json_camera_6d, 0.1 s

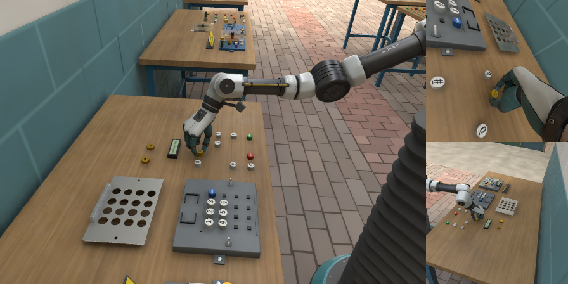R -45 28 985, -2 82 58, -76 36 -54, 8, tips 15 29 124, 16 60 125, 6 44 72, -10 40 64, -21 39 57. Base. Camera 608, 2 -82 -58
{"arm": {"position": [-0.045, 0.028, 0.985], "rotation": [0.652, 0.450, -0.611, -0.758, 0.364, -0.541], "gripper": 0.008, "thumb": [0.015, 0.029, 0.124], "index": [0.016, 0.060, 0.125], "middle": [0.006, 0.044, 0.072], "ring": [-0.010, 0.040, 0.064], "little": [-0.021, 0.039, 0.057]}, "base": [0.000, 0.000, 0.000]}

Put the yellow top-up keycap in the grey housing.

{"arm": {"position": [-0.045, 0.026, 0.982], "rotation": [0.652, 0.450, -0.610, -0.758, 0.363, -0.542], "gripper": 0.000, "thumb": [0.016, 0.039, 0.122], "index": [0.017, 0.051, 0.123], "middle": [0.006, 0.044, 0.069], "ring": [-0.010, 0.040, 0.061], "little": [-0.020, 0.040, 0.055]}, "base": [0.000, 0.000, 0.000]}
